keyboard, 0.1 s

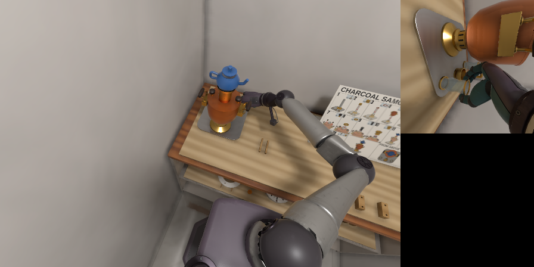R 233 755 639, -3 75 67, -100 1 -5, 38, tips 15 19 124, 24 71 125, 6 73 125, -10 43 56, -22 42 51. Base. Camera 856, 0 86 51, 100 0 0

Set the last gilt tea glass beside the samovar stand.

> f1 x14
